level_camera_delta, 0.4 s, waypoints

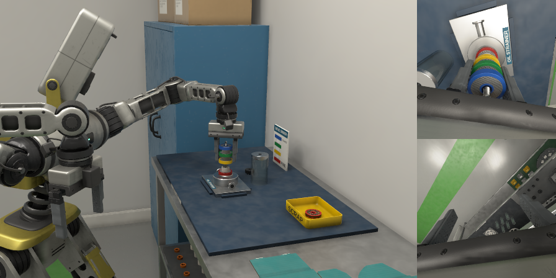R -258 404 826, 0 100 0, 36 0 93, 110. L 58 466 1408, 0 100 0, -98 0 19, 45. Base. Camera 1440, 0 28 96, 100 0 0

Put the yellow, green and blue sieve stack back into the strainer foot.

R500500500 L500517500500500500490 B500500500
